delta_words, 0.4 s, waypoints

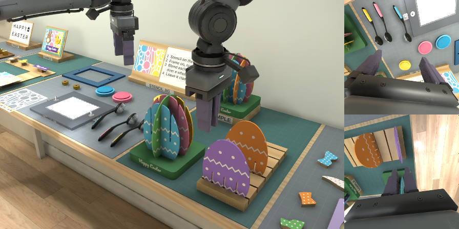R 78 316 578, 3 100 3, -60 5 -80, 17. L -143 287 939, 0 100 0, -39 0 92, 94. Base. Camera 491, 1 46 89, 100 -1 0

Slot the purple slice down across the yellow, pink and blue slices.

R right 4 down 81 away 1 tipaway 1 B500500500
